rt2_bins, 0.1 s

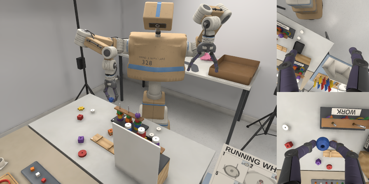R 340 -274 986, 1 0 -100, 51 86 0, 29, tips 0 -23 146, 0 22 146. L 376 250 1237, 3 0 -100, -1 100 0, 126, tips 0 75 146, 0 -74 147. Base. Camera 1358 -2 1630, -87 -8 -49, -10 99 1

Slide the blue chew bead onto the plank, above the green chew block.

0 125 138 126 128 128 128 226 128 128 128 128 128 128 128 128 128 128 128 128 0 128 128 128 128 128 128 128 128 128
